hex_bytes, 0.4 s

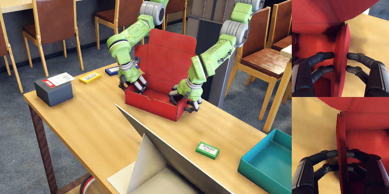R -21 654 1012, 26 95 19, 85 -13 -52, 6, tips 18 -11 128, 18 11 127, -18 11 126, -18 -11 126. L 172 642 909, -14 91 39, 88 29 -37, 26, tips 18 21 130, 18 -21 131, -18 -24 132, -18 22 131. Base. Camera 672, 2 56 83, 100 -4 0

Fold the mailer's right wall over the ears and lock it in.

800800800800800800FFF8008008008008008008008008008008008007EB85B8497207FF7F4C9E8008008008008008008008117FB800800800800800800
